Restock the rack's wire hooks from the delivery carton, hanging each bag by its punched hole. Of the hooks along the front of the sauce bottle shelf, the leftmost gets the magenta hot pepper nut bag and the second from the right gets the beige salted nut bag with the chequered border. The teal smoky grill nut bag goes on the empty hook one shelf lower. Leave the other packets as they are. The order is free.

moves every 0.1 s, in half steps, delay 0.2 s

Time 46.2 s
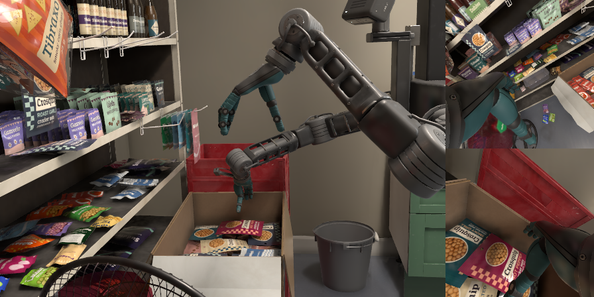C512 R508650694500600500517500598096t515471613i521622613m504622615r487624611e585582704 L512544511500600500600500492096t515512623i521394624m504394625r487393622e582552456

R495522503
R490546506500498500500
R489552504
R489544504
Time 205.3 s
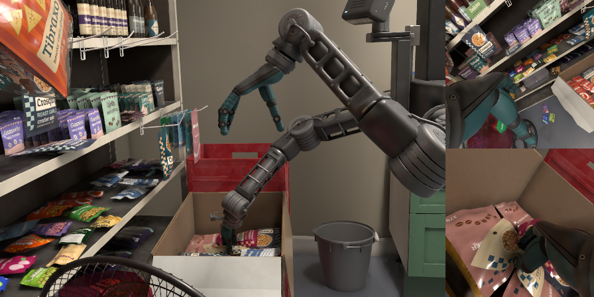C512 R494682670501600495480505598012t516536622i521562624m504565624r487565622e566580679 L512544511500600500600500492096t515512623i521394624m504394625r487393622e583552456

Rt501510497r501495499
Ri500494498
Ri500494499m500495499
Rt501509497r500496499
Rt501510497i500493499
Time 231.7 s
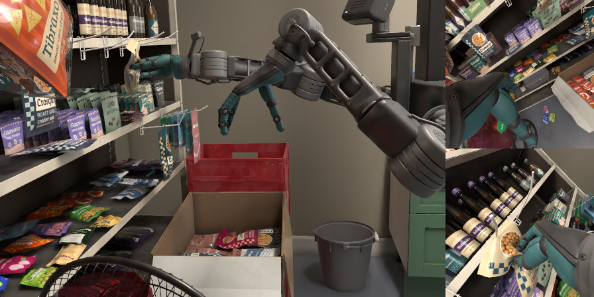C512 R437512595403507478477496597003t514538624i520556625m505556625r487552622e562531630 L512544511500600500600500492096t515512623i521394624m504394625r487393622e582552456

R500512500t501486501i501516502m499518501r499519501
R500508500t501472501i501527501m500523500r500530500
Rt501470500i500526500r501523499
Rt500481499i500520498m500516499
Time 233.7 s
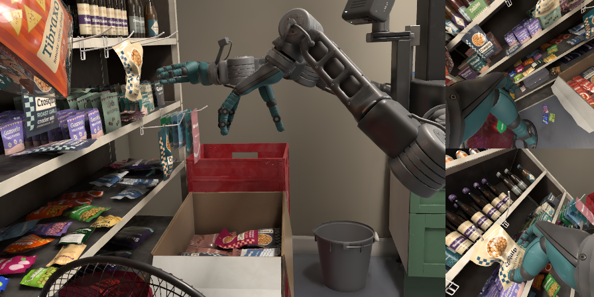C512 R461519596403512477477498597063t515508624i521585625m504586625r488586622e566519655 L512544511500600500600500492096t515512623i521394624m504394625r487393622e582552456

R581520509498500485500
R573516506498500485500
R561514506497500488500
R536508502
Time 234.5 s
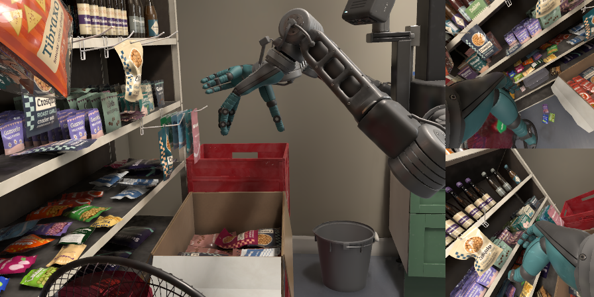C512 R486526598406525476477504597063t515508624i521585625m504586625r488586622e570516667 L512544511500600500600500492096t515512623i521394624m504394625r487393622e582552456

hold
hold
hold
hold
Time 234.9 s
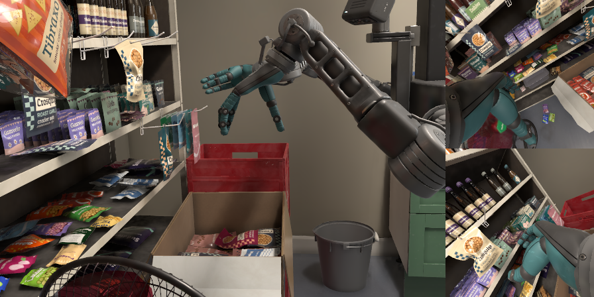C512 R486526598406525476477504597063t515508624i521585625m504586625r488586622e570516667 L512544511500600500600500492096t515512623i521394624m504394625r487393622e582552456

hold
hold
hold
hold
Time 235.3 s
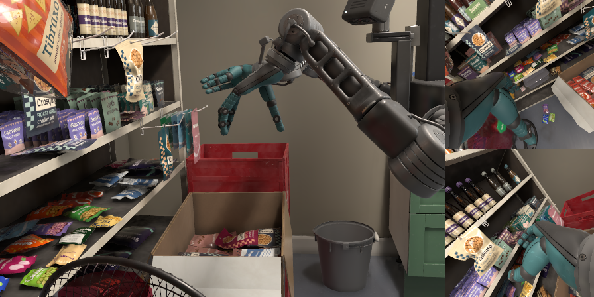C512 R486526598406525476477504597063t515508624i521585625m504586625r488586622e570516667 L512544511500600500600500492096t515512623i521394624m504394625r487393622e582552456

hold
hold
hold
hold
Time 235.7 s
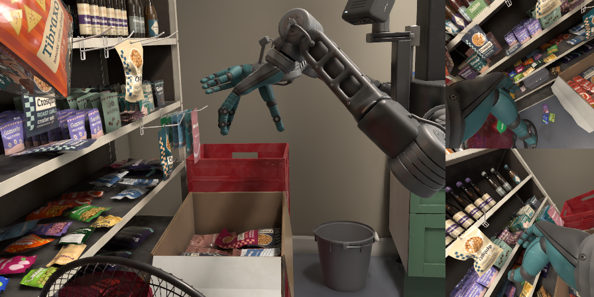C512 R486526598406525476477504597063t515508624i521585625m504586625r488586622e570516667 L512544511500600500600500492096t515512623i521394624m504394625r487393622e582552456

hold
hold
hold
hold
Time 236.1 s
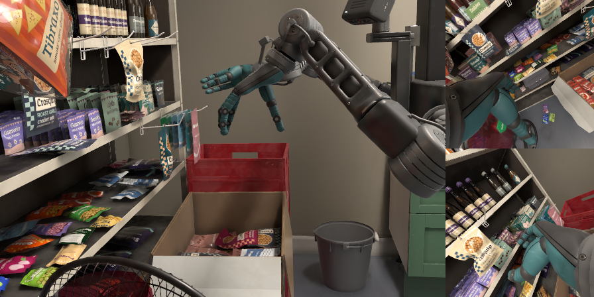C512 R486526598406525476477504597063t515508624i521585625m504586625r488586622e570516667 L512544511500600500600500492096t515512623i521394624m504394625r487393622e582552456

hold
hold
hold
hold
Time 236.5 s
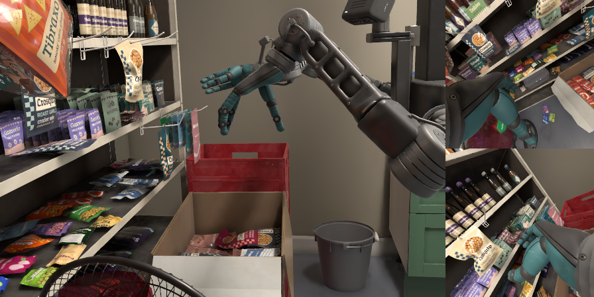C512 R486526598406525476477504597063t515508624i521585625m504586625r488586622e570516667 L512544511500600500600500492096t515512623i521394624m504394625r487393622e582552456

hold
R508520521501502490500t500496500i500504500m500504500r500505500
R515542542502506480500t500489500i500511500m500511500r500512500
R521556557501508474500
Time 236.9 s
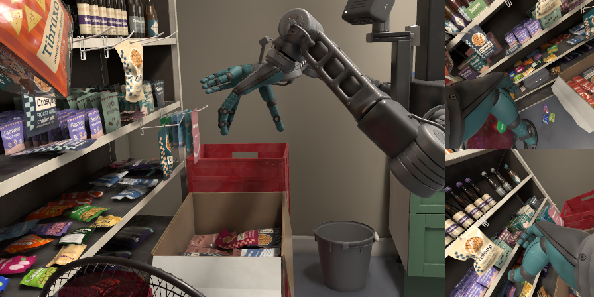C512 R486526598406526477477504597063t515508624i521585625m504586625r488586622e570516668 L512544511500600500600500492096t515512623i521394624m504394625r487393622e582552456

R524564565501508469500
R524568569500508468500
R525570571502508467500
R527570570503508468500
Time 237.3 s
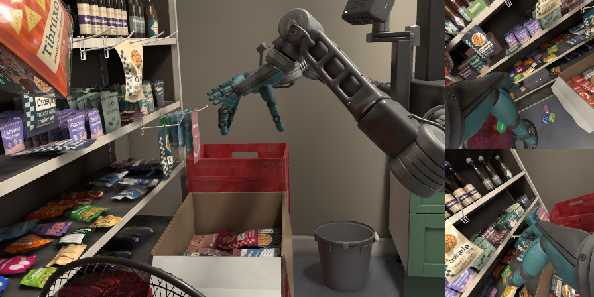C512 R491540611412544482483508598084t515497624i521596625m504596625r488597622e572520678 L512544511500600500600500492096t515512623i521394624m504394625r487393622e582552456

R525570571503510468500
R524572569502510467500e515520542
R524570569502508467500e524502537
R523570572502508467500e525502536
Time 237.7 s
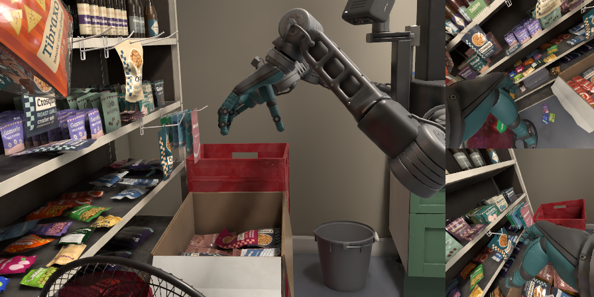C512 R497556627424564488492509599084t515497624i521596625m504596625r488598622e575525688 L512544511500600500600500492096t515512623i521394624m504394625r487393622e583552456

R522570570500510468500e519516537
R518576571501510469500e513528534
R512578569501508469500
R505578569502508471500
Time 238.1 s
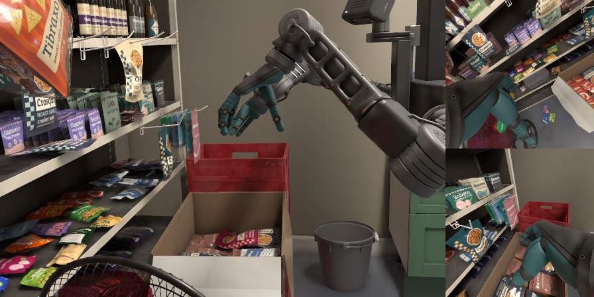C512 R503572642441580492501510600085t515497624i521596625m504596625r488598622e580528696 L512544511500600500600500492096t515512623i521394624m504394625r487393622e583552455

R501578566501508474500
R499580565501508474500
R500582567501506474500
R500582567501506474500
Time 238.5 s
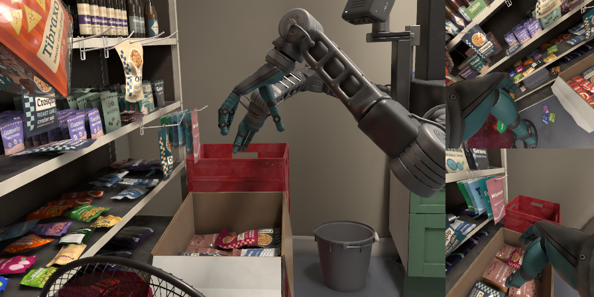C512 R505589657458591496508508599085t515497624i521596625m504596625r488598622e581535701 L512544511500600500600500492096t515512623i521394624m504394625r487393622e583552455

R499582565501508474500
R497580566501508474500
R499580565501506474500
R499582565501506474500e487528494
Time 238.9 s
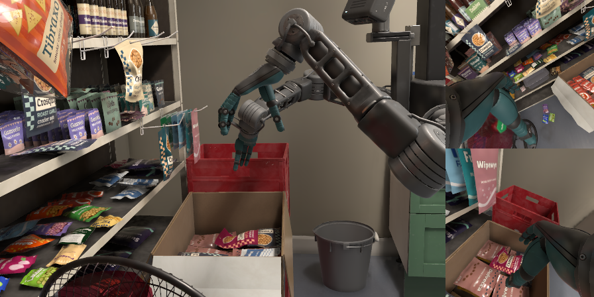C512 R505608672477597499515505599084t515497624i521596625m504596625r488598622e580542703 L512544511500600500600500492096t515512623i521394624m504394625r487393622e583552455

R498584564500506477500e485528490
R497588555501506481500e485540490
R497592543501504486500e485552490
R495590528
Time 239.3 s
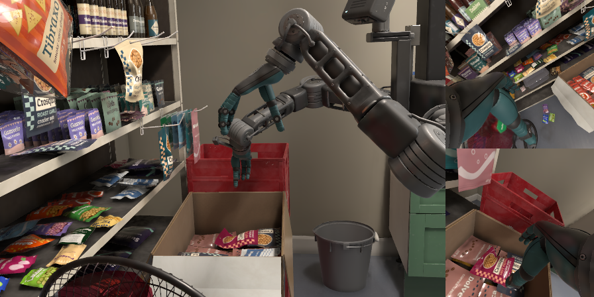C512 R506626686496600499520501598085t515497624i521596625m504596625r488598622e578550702 L512544511500600500600500492096t515512623i521394624m504394625r487393622e582552456

R496586516
R497576511
R496566509500500500500
R495554507
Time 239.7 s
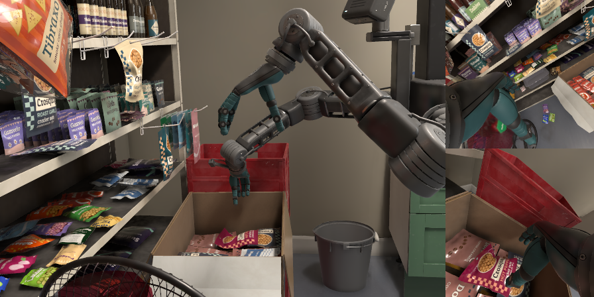C512 R505645692501600500521500598085t515497624i521596625m504596625r488598622e575559699 L512544511500600500600500492096t515512623i521394624m504394625r487393622e583552455

R496542505
R499524503
hold
hold
